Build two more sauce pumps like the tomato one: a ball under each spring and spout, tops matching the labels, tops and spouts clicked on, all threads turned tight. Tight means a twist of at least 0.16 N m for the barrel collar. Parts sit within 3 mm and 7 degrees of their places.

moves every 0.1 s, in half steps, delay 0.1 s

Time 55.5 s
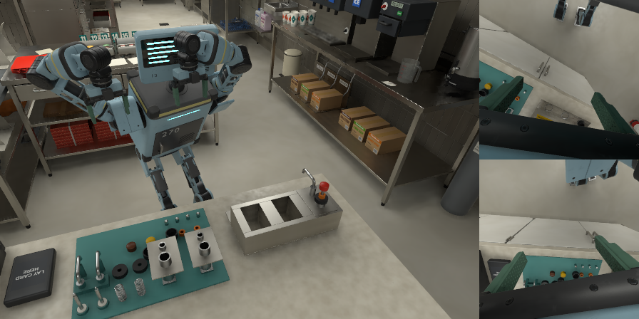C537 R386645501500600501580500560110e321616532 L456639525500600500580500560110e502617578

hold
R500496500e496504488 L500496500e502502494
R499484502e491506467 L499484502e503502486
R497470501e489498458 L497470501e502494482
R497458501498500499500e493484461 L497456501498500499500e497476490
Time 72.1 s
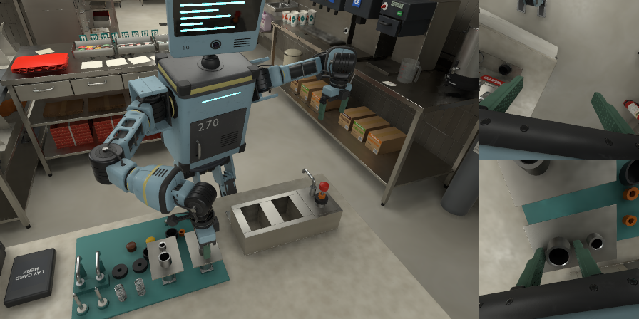C537 R478704401500600500466500594046e407644433 L596656531500600500585500553110e605627604

R500500500500500500460
R500500500500500500490
R500500500500500500490
R500500500500500500490
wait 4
R500490500
R500476500
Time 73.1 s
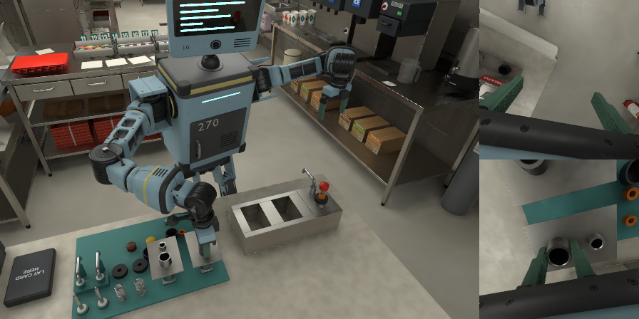C537 R478704401500600500466500594036e407644433 L596656531500600500585500553110e605627604

R506450502
R516428510e511464500
R537412522
R557410531
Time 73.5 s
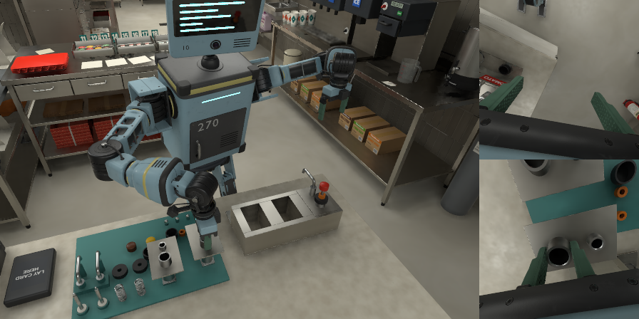C537 R481690403500600500466500594036e409638432 L596656531500600500585500553110e605627604

R573424541
R581436546
R587448548e575472503
R590456551e580472507
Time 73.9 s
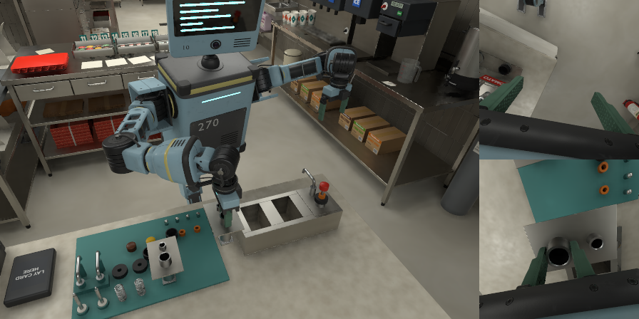C537 R498677413500600500466500594036e424632432 L596656531500600500585500553110e605627604

R594466552e585478513
R596470553e589482519
R596476553e591484526
R595484555e593488531
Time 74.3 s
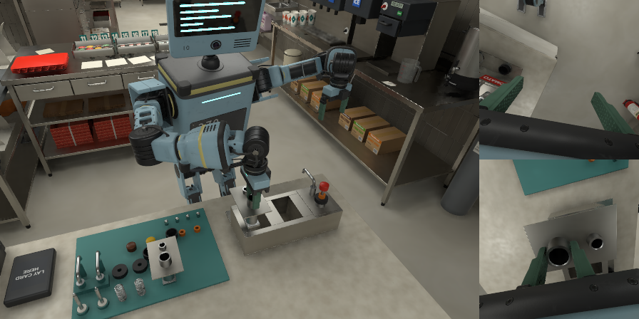C537 R519671424500600500466500594036e443628436 L596656531500600500585500553110e605627604

R595490555e593492537
R596498553e592496545
R588506550e586500550
R578514544e576506548
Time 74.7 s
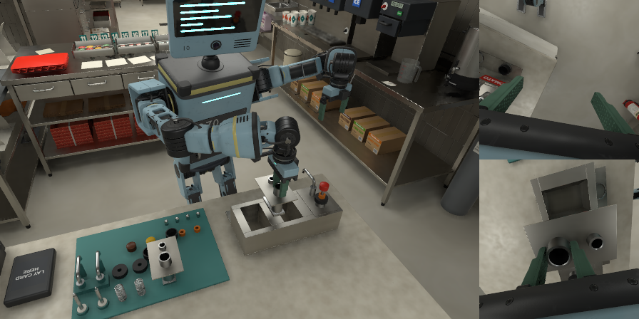C537 R540671436500600500466500594036e464627446 L596656531500600500585500553110e605627604

R555520530e554510538
R530520517e531512521
R511510506e512506508
R501508503e503506503
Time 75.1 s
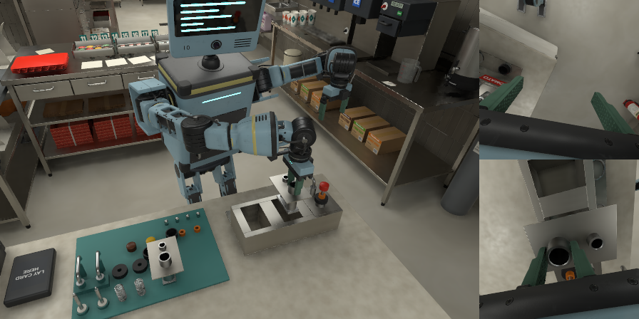C537 R548676441500600500466500594036e472630451 L596656531500600500585500553110e605627604

Re502502501
hold
R499496502
hold
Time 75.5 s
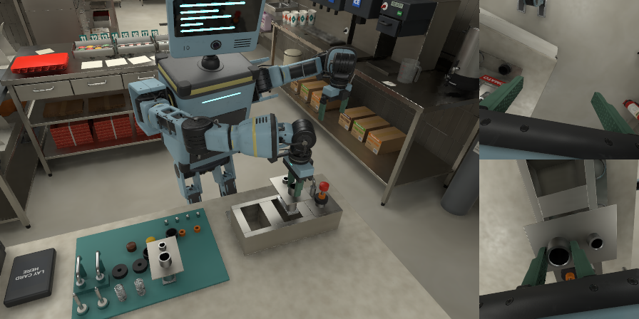C537 R548677441500600500466500594036e472630451 L596656531500600500585500553110e605627604

hold
hold
hold
R497494501
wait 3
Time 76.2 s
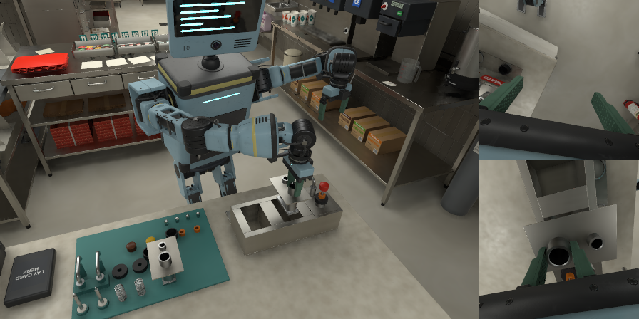C537 R548677441500600500466500594036e472630451 L596656531500600500585500553110e605627604

R499514502501500498500
R502536501500500494500
R503556499500500494500
R501562498500500494500e487530489
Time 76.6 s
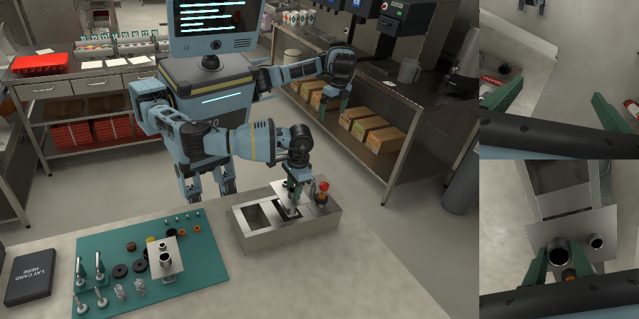C537 R549685441504600499466502594036e469635449 L596656531500600500585500553110e605627604

R499558502e492528493
R499546502e497524497
R499534502e502518501
R499518502e500510500
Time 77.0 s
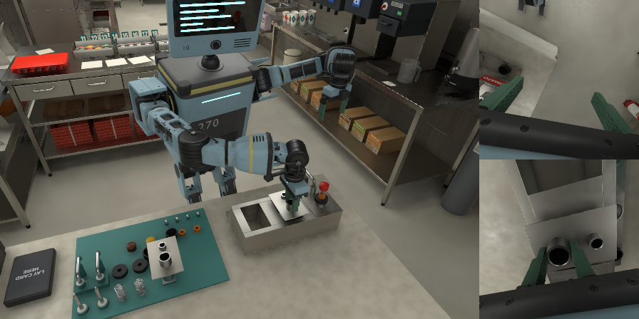C537 R549697441505600499466503594036e468641447 L596656531500600500585500553110e605627604

R494504504e494502498
R489502507e490502492
R490496505e490498492
R490498505e491500495
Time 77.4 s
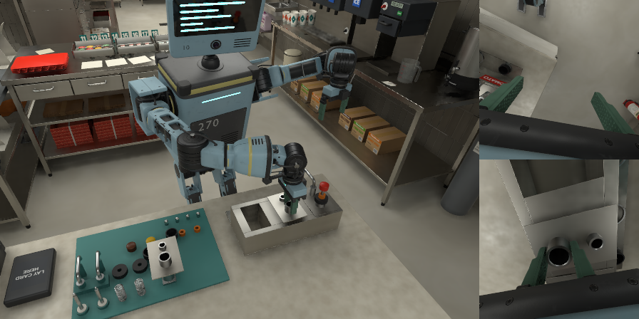C537 R548698441506600499466503594036e467641446 L596656531500600500585500553110e605627604

R492500506502500505500e499500502
R494504504503500510500e515502512
R499510502504500512500
R503512499503500510500
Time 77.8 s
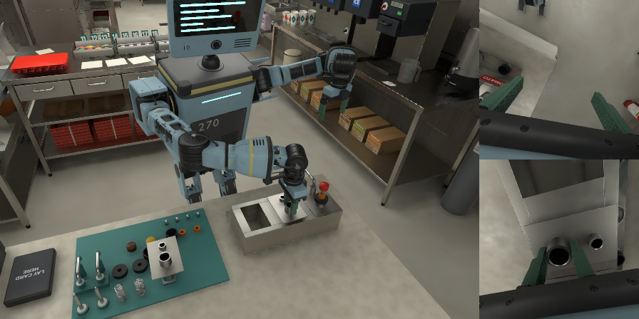C537 R548700441502600500466501594036e469642448 L596656531500600500585500553110e605627604

R503506499502500505500
hold
R500502500
R500502500501500503500
hold
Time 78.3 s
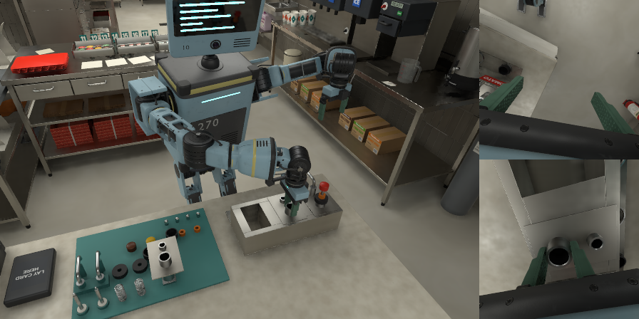C537 R548700441500600500466500594036e471642450 L596656531500600500585500553110e605627604

hold
R500496500502500501500
hold
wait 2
R500496500
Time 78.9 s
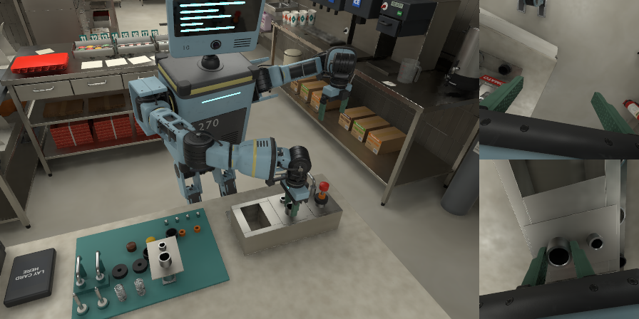C537 R548700441500600500466500594036e471642450 L596656531500600500585500553110e605627604

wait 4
R499500502500500500516
hold
hold
hold
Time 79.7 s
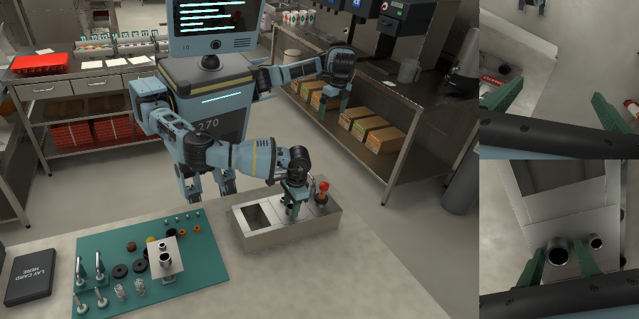C537 R548700441500600500466500594052e471642450 L596656531500600500585500553110e605627604

R500500500
R500492500
R500482500
R500468500
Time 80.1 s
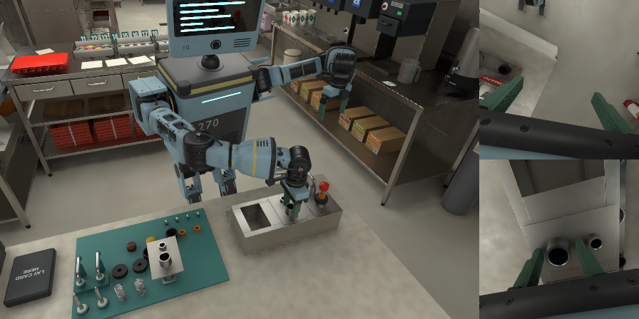C537 R548699441500600500466500594052e471642450 L596656531500600500585500553110e605627604

R492458497
R464464483
R432480465
R410490455e412492448
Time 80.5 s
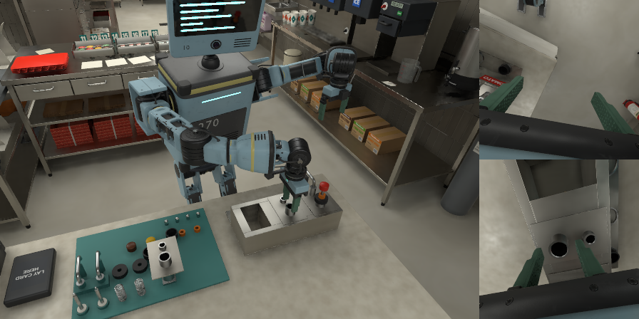C537 R543692439500600500466500594052e463638444 L596656531500600500585500553110e605627604

R401494450e405490451
R400496452
R400498452
R400498452
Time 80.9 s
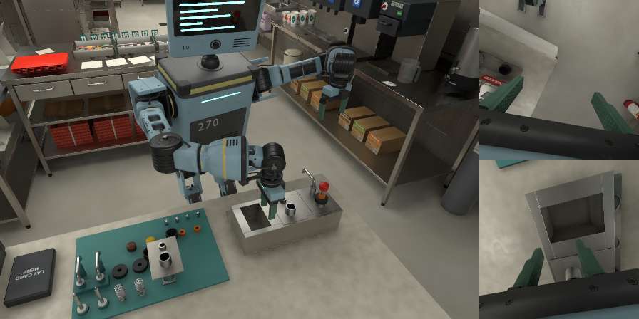C537 R522691428500600500466500594052e442638435 L596656531500600500585500553110e605627604

R400498452
R401500450e409496487
R401500450
R400500452
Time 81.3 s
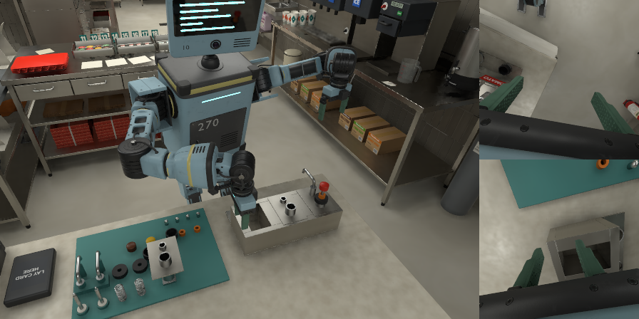C537 R500691417500600500466500594052e421638432 L596656531500600500585500553110e605627604

R400502452
R400502452
R400502452e424498511
R401502450e429496515
